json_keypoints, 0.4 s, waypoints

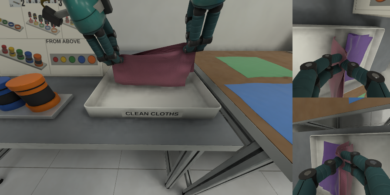R 465 -111 138, 42 -17 -89, -91 -4 -42, 0, tips 0 -6 144, 12 7 146, -12 6 145. L 476 85 103, 42 -18 -89, 91 2 42, 0, tips 0 7 144, 12 -6 145, -12 -4 146. Base. Head 0 40. Camera 190 0 196, 77 0 -64, 0 -100 0
{"right": {"points": [414.3, -90.1, 245.2, 473.9, -110.7, 142.6, 455.8, -111.4, 134.2], "thumb": [0.0, -6.1, 143.7], "index": [11.5, 6.7, 146.2], "middle": [-11.5, 6.2, 145.0]}, "left": {"points": [426.4, 106.8, 210.2, 485.6, 85.2, 107.5, 467.4, 84.8, 99.1], "thumb": [0.0, 7.2, 143.7], "index": [11.5, -6.4, 145.1], "middle": [-11.5, -4.4, 146.0]}, "base": [0.0, 0.0, 0.000], "head": [0.001, 0.699]}

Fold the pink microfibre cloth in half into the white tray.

{"right": {"points": [407.4, -92.9, 237.2, 466.5, -111.9, 134.0, 448.3, -111.8, 125.6], "thumb": [0.0, 4.8, 138.5], "index": [11.5, -4.0, 141.8], "middle": [-11.5, -0.1, 142.4]}, "left": {"points": [425.0, 104.6, 209.2, 483.5, 84.7, 105.8, 465.4, 85.1, 97.4], "thumb": [0.0, -3.6, 138.6], "index": [11.5, 1.1, 141.9], "middle": [-11.5, 5.6, 141.4]}, "base": [0.0, -0.2, 0.000]}
